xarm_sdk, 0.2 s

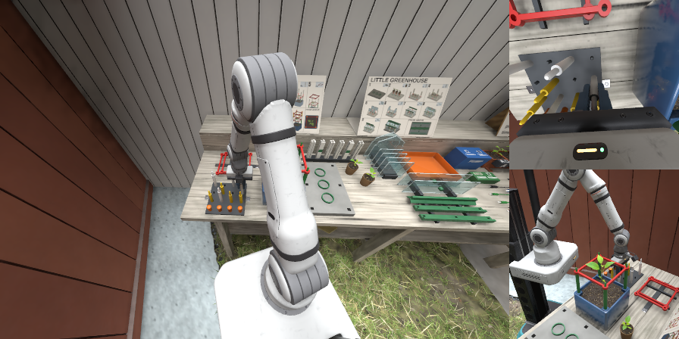R 483 36 75, -1 0 -100, -34 -94 1, 14. Base. Head -18 48. Camera 0 126 735, 64 -21 -74, -31 -95 0
arm.set_servo_cartesian([482.5, 36.0, 75.5, 179.7, 0.6, -20.2])
arm.set_gripper_position(108)
base.move(0.0, 0.0, 0.0)
head.move(-17.9, 47.9)

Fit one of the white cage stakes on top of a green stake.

arm.set_servo_cartesian([482.3, 35.1, 107.2, 179.7, 0.5, -20.2])
arm.set_gripper_position(0)
head.move(-17.8, 48.0)
